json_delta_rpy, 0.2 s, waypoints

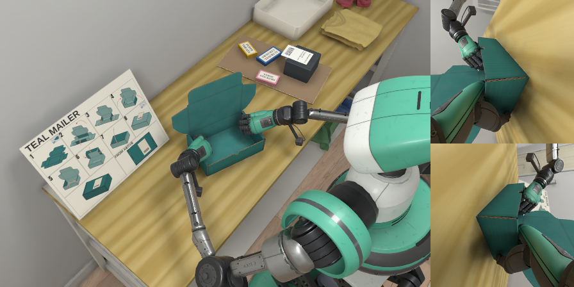R 541 -87 30, 70 -14 -70, 21 98 2, 13, tips 16 38 123, 21 66 124, 4 66 124, -13 65 121, -28 66 109. L 588 136 26, 70 -12 -71, 18 98 1, 12, tips 18 -35 124, 22 -62 124, 4 -62 126, -12 -63 122, -27 -63 109. Base. Camera -32 614 1149, 43 -40 -81, -67 -74 1

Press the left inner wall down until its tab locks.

{"right": {"position": {"x": -2.0, "y": 1.4, "z": 2.9}, "rotation": {"roll": 0.5, "pitch": 3.6, "yaw": 0.0}, "grip": 0.37, "thumb": {"thumb_x": 0.0, "thumb_y": -16.0, "thumb_z": 1.0}, "index": {"index_x": 0.0, "index_y": 11.0, "index_z": 1.0}, "middle": {"middle_x": 0.0, "middle_y": 8.0, "middle_z": 1.0}, "ring": {"ring_x": 0.0, "ring_y": 9.0, "ring_z": 0.0}, "little": {"little_x": 0.0, "little_y": 10.0, "little_z": 0.0}}, "left": {"position": {"x": -2.5, "y": 0.6, "z": 4.1}, "rotation": {"roll": 0.2, "pitch": 2.5, "yaw": 0.0}, "grip": 0.35, "thumb": {"thumb_x": -2.0, "thumb_y": 13.0, "thumb_z": 1.0}, "index": {"index_x": 0.0, "index_y": -12.0, "index_z": 1.0}, "middle": {"middle_x": 0.0, "middle_y": -12.0, "middle_z": 0.0}, "ring": {"ring_x": 0.0, "ring_y": -10.0, "ring_z": 0.0}, "little": {"little_x": 0.0, "little_y": -13.0, "little_z": 0.0}}, "base": {"forward": 0.2, "left": -0.2, "turn_left": 0.0}}
